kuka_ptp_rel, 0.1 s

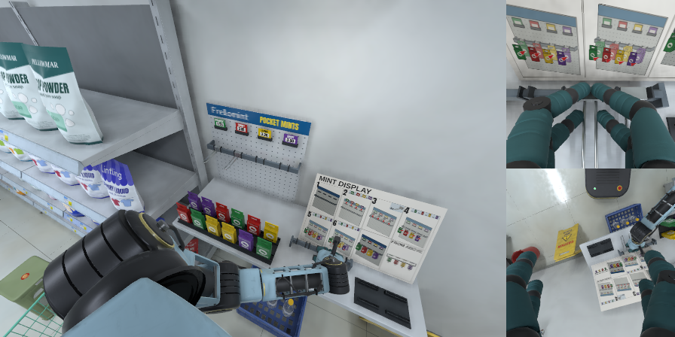R joints -14 146 46 101 -33 94 134, 375 -171 592, 0 0 -100, 0 100 0, 112, tips 19 -66 131, 19 66 131, -19 66 131, -19 -66 131. L joints 15 1 -39 72 -28 -64 158, 544 97 54, 62 23 -75, 34 -94 0, 0, tips 18 8 131, 19 -8 131, -19 -15 132, -19 15 133. Torso joints 852. Base. Head 45 40. Camera 113 59 762, 54 54 -64, 71 -71 0

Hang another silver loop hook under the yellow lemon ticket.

R: PTP_REL {A1 0.04, A2 -0.03, A3 0.00, A4 0.05, A5 0.00, A6 0.00, A7 0.02}
L: PTP_REL {A1 -0.12, A2 0.08, A3 0.05, A4 0.61, A5 0.09, A6 -0.39, A7 -0.28}
L: GRIP(1.1)
